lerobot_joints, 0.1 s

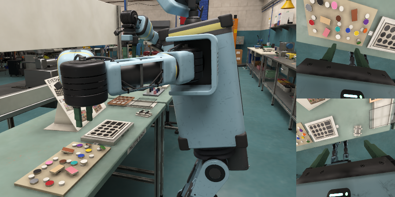R joints 109 40 -66 110 -74 115 -105, 389 -187 356, 0 0 -100, 0 -100 0, 110. L joints 97 63 -86 122 89 -91 59, 379 285 168, 0 0 -100, 0 -100 0, 57. Torso joints 500. Base. Camera -89 964 467, 30 -92 -26, -95 -31 0
{"right_j1.pos": 108.9, "right_j2.pos": 40.0, "right_j3.pos": -65.8, "right_j4.pos": 110.1, "right_j5.pos": -74.0, "right_j6.pos": 114.9, "right_j7.pos": -105.3, "right_grip.pos": 100, "left_j1.pos": 97.3, "left_j2.pos": 62.8, "left_j3.pos": -85.8, "left_j4.pos": 122.2, "left_j5.pos": 88.7, "left_j6.pos": -91.2, "left_j7.pos": 59.4, "left_grip.pos": 52, "t1.pos": 500.2, "forward.pos": 0.0, "left.pos": 0.0, "turn_left.pos": 0.0}

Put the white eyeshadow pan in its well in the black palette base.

{"right_j1.pos": 108.9, "right_j2.pos": 40.0, "right_j3.pos": -65.8, "right_j4.pos": 110.1, "right_j5.pos": -74.0, "right_j6.pos": 114.9, "right_j7.pos": -105.3, "right_grip.pos": 100, "left_j1.pos": 91.8, "left_j2.pos": 67.1, "left_j3.pos": -87.9, "left_j4.pos": 122.1, "left_j5.pos": 83.1, "left_j6.pos": -86.0, "left_j7.pos": 55.2, "left_grip.pos": 31, "t1.pos": 500.2, "forward.pos": -0.1, "left.pos": 0.0, "turn_left.pos": 0.0}
